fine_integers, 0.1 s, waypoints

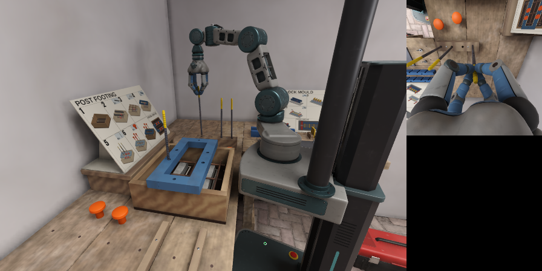R 511 -190 320, 0 0 -100, 88 -48 0, 2, tips 0 -11 155, 13 0 157, 0 9 157, -8 0 157. Base. Camera 3 673 470, 46 -81 -37, -87 -48 -3
51115,-19030,32046,-27007,-15988,-22,184,0,-1144,15543,1336,0,15688,0,941,15683,-824,0,15716,0,0,0

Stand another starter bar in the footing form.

51135,-18842,32954,-27040,-16027,-9,0,0,1808,13215,-3244,0,11398,0,-3396,11469,3697,0,11308,5,1,0
